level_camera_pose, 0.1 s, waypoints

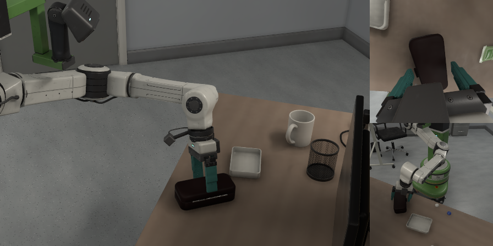R 74 951 1244, 10 95 -30, 31 -31 -90, 94. Camera 1765, 1 52 85, 100 -2 0
R519738561510595470531469410094

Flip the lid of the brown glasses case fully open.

R519740560510595471531469410094
